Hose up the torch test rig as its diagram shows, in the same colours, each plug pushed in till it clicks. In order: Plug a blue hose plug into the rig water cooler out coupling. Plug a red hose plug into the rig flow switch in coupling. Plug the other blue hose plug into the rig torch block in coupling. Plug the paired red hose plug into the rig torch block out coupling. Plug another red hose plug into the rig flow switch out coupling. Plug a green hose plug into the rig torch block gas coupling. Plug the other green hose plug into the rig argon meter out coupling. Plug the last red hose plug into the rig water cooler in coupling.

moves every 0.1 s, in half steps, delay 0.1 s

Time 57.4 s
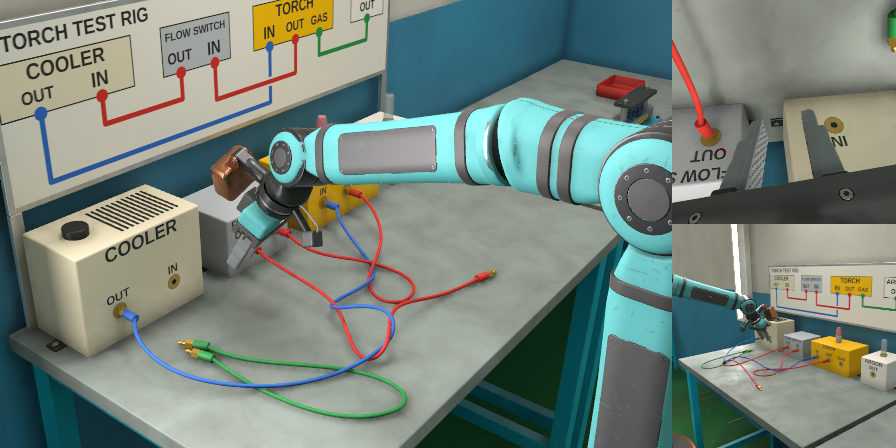C527 R462664534454586522458501409032

R465542359500468500500
R470540377500472500500
R477534403498478500500
R484524431498484502500
R493514460
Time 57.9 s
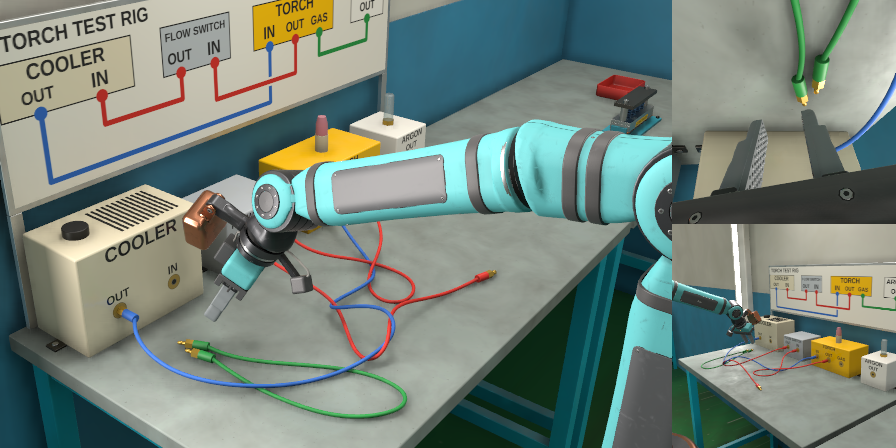C527 R456671509451586513476501403032

hold
R500502492500498500500
hold
hold
hold
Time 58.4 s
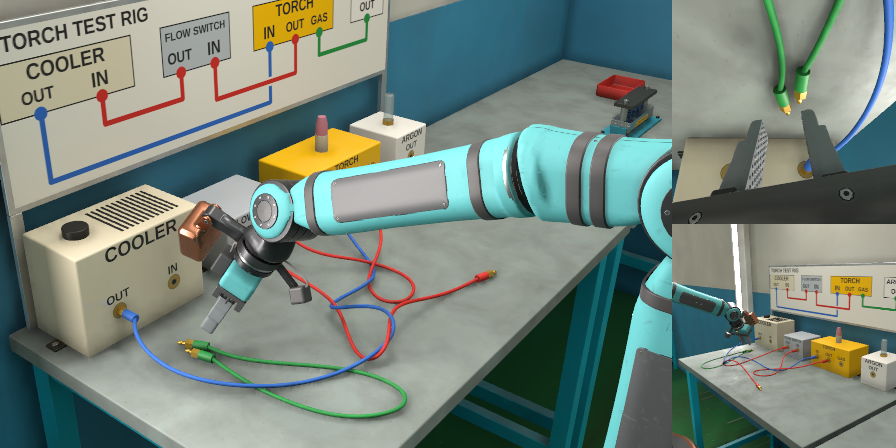C527 R455673506450586512479501402032

R503500486500510500496
R503506472500520500491
R499518460498532500500
R494532458498536500500
R487544470498528500500
R483550485500516500500
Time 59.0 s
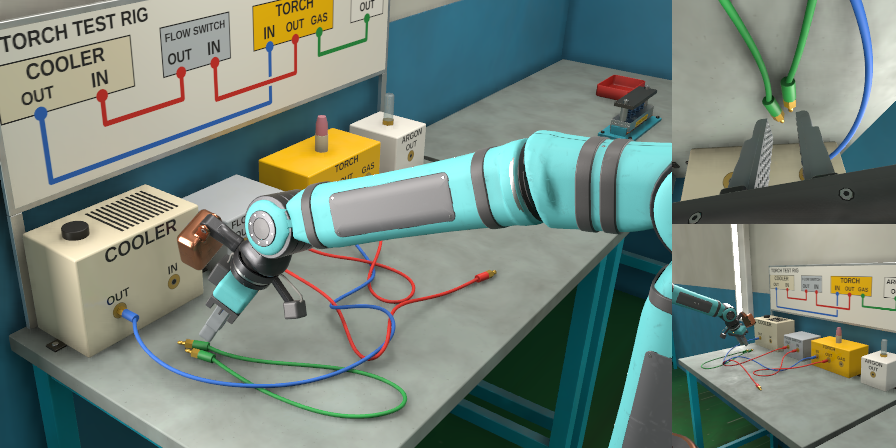C527 R455675501452586518466500406023

R482542493
R484532491
R490522492
R494516494
hold
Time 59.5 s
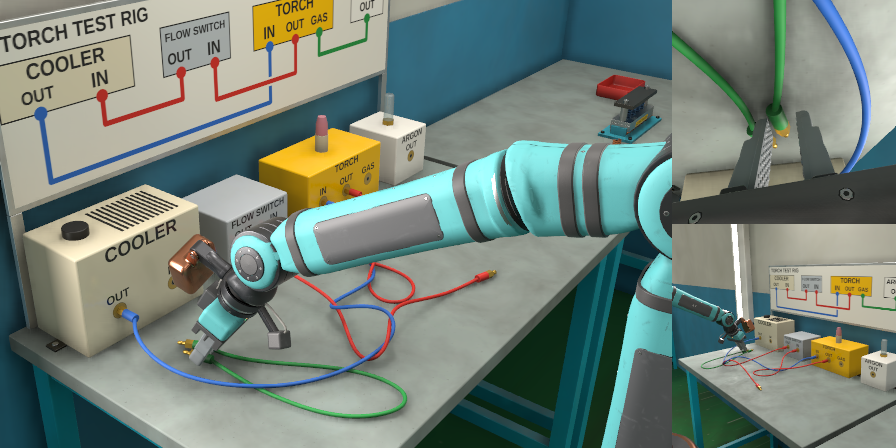C527 R452683499453586521459500409023

R500504498
hold
R502498498500500500477
hold
hold
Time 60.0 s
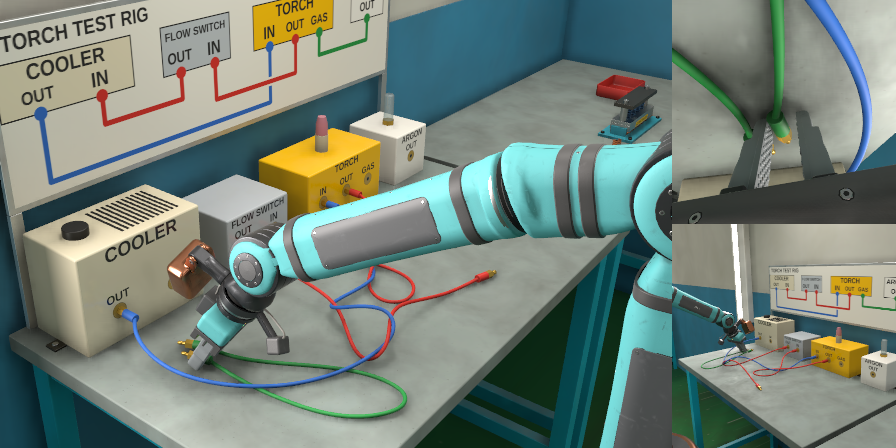C527 R452685498453586521459500409013

hold
hold
hold
R506476498
R512454498
R528422509
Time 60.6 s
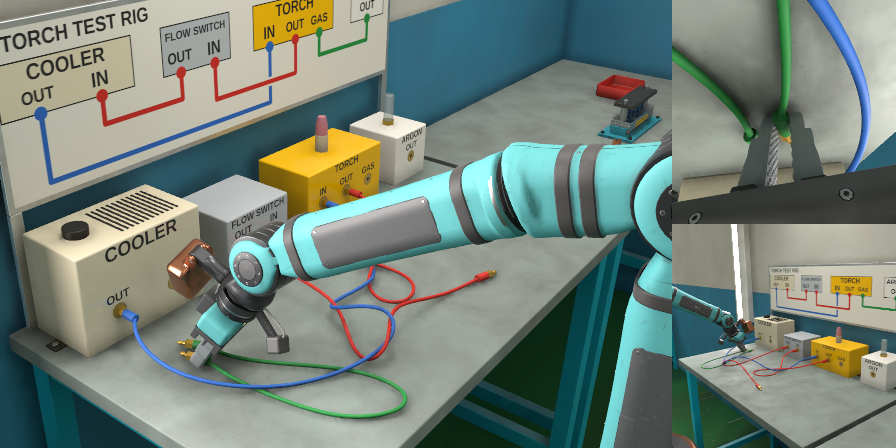C527 R452684498454586521459500409013

R543406530500502500500
R562416566500504500500
R576434601500506500500
R585454629500508500500
R591466641500508500500
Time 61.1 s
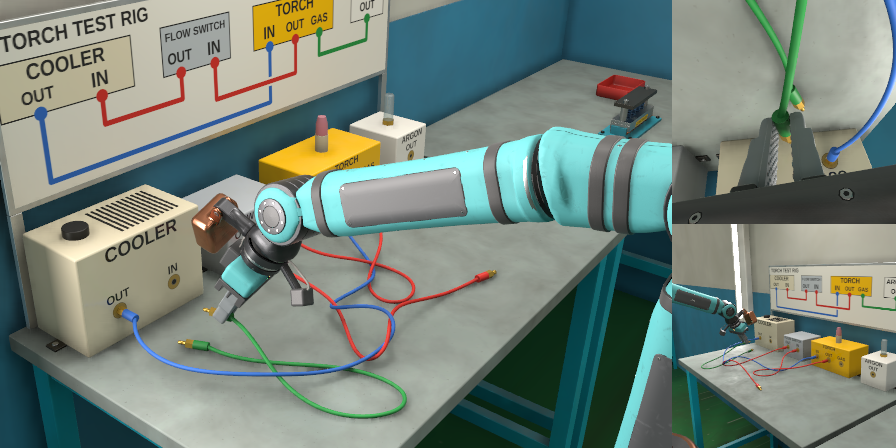C527 R463668511454586521457499410013

R593470647502508500500
R595472647502508498500
R595472647502508498500
R595472647502508498500
R593474647502508500500
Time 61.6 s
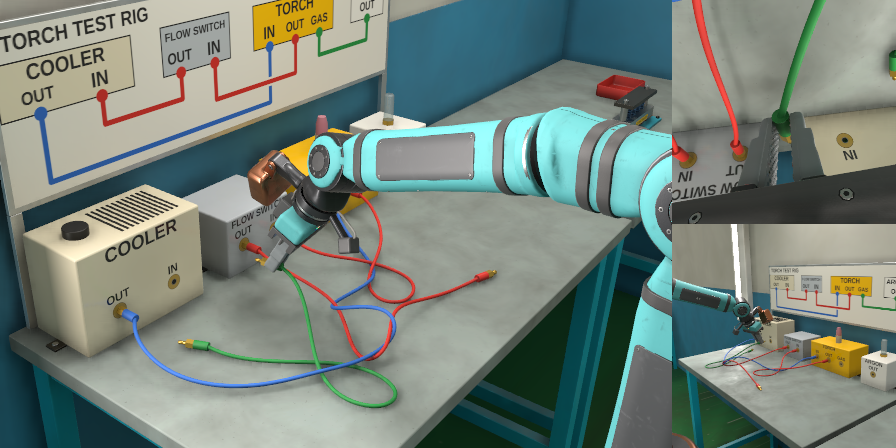C527 R479663537455586523453499412013

R593474647502508500500
R595476647502508500500
R595478649500510500500
R595482649500510498500
R595484649
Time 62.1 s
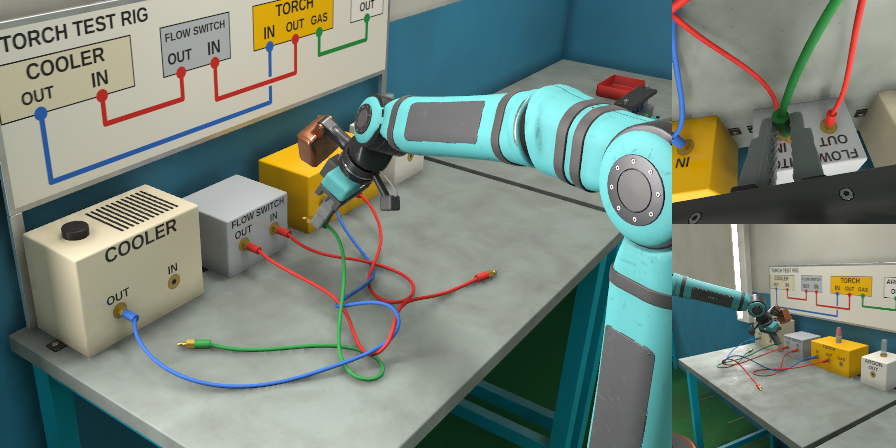C527 R496659566456586526448499414013

R595490647502508498500
R595494647502508500500
R595504647502508500500
R593512647502508500500
R591528643502508498500
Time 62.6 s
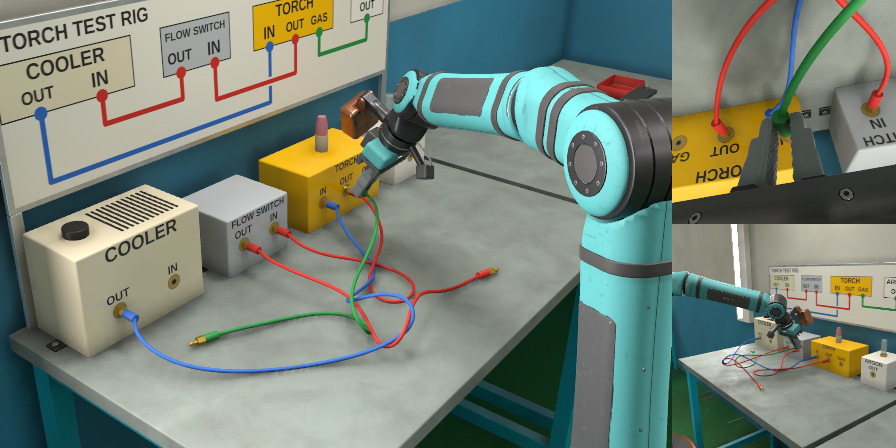C527 R516659598457586528444499417013

R589542639502508500500
R583554635502508500500
R575558629502508500500
R548552612
R517542591
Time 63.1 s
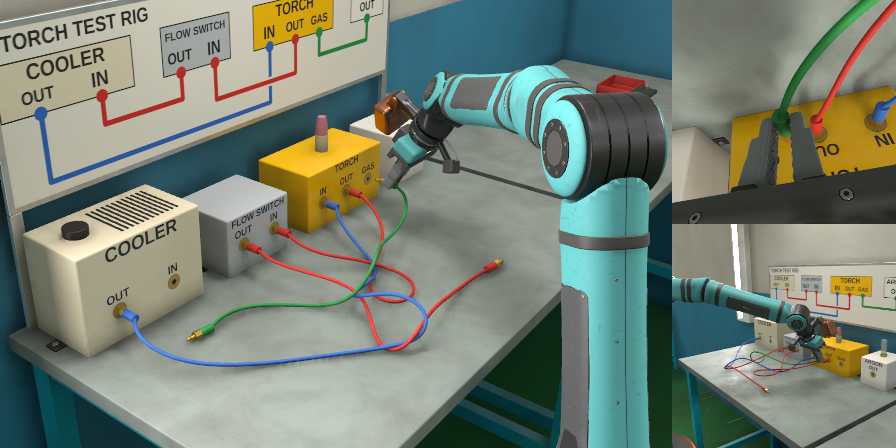C527 R530667623459586531440500420013

R488528566
R472516545
R477508525
hold
hold
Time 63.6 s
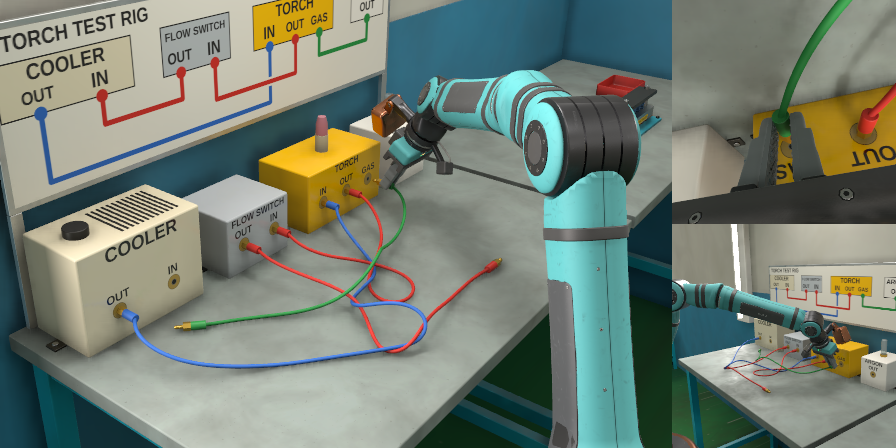C527 R528673634460586531439500421013

hold
R500496498
hold
hold
R496494502498500500500
R492494504
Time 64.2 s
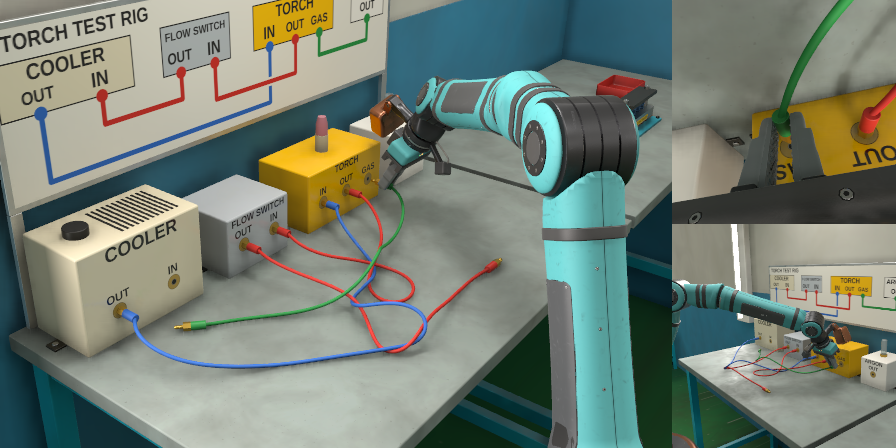C527 R527673634459586531439500421013

R486496507
R484496509
R484496511
R484498513502500502500
R482498513
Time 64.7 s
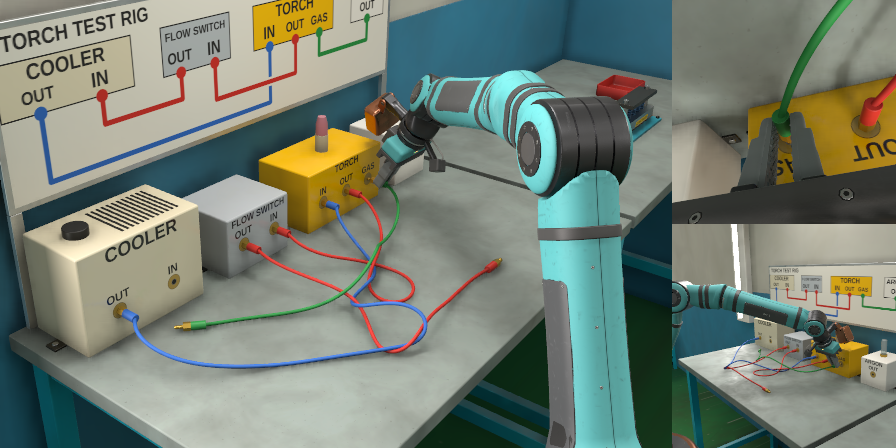C527 R525673636460586531439500421013

R482498513
R480498513504500504500
R480500513
R480500513
hold
